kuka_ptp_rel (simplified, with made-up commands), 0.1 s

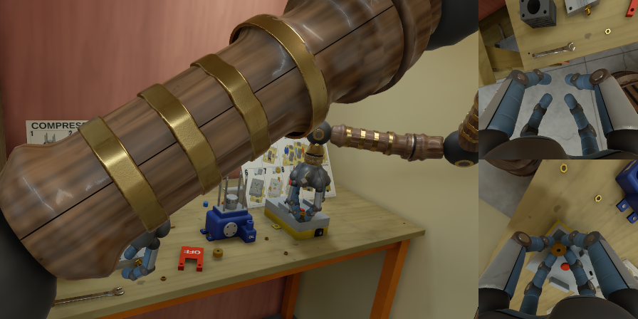R joints 73 51 -102 106 49 -90 56, 574 -332 89, 0 0 -100, 95 -32 0, 26, tips 0 -23 178, 24 -3 178, 6 23 178, -22 5 178. L joints 87 63 -119 131 -152 79 -19, 531 347 164, 40 9 -91, 27 -96 2, 43, tips 0 31 178, 31 0 179, 0 -31 179, -31 0 179. Torso joints 618. Camera -85 634 601, 69 -66 -29, -66 -74 11

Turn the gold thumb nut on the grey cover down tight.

R: PTP_REL {A1 -0.19, A2 0.72, A3 -0.43, A4 0.00, A5 0.58, A6 0.54, A7 -2.90}
R: GRIP(29.3)
R: SET_thumb({thumb_x 0.0, thumb_y -1.1, thumb_z -0.8})
R: SET_index({index_x 1.8, index_y -0.6, index_z -0.4})
R: SET_middle({middle_x 0.4, middle_y 2.4, middle_z -0.5})
R: SET_ring({ring_x -2.0, ring_y -0.3, ring_z -0.4})
